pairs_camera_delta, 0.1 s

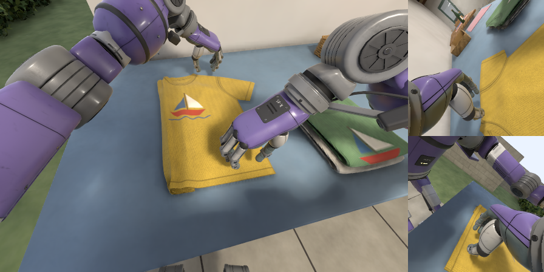R 89 47 312, 0 62 79, -98 17 -14, 36, tips 15 21 125, 21 72 125, 4 72 125, -13 73 122. L 7 -236 534, -6 39 92, -97 18 -14, 36, tips 15 -21 125, 21 -73 125, 4 -72 125, -13 -73 122. Base. Head 0 52. Camera 325, 0 -62 -79

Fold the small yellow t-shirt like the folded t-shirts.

R: position x=+0 y=+3 z=+4 grip=-1 thumb thumb_x=+0 thumb_y=+0 thumb_z=+0 index index_x=+0 index_y=+0 index_z=+0 middle middle_x=+0 middle_y=+0 middle_z=+0 ring ring_x=+0 ring_y=-1 ring_z=+0 | L: position x=+0 y=+3 z=+3 grip=+1 thumb thumb_x=+0 thumb_y=+0 thumb_z=+0 index index_x=+0 index_y=+0 index_z=+0 middle middle_x=+0 middle_y=-1 middle_z=+0 ring ring_x=+0 ring_y=+0 ring_z=+0 | base forward=+0 left=+0 turn_left=+0.0
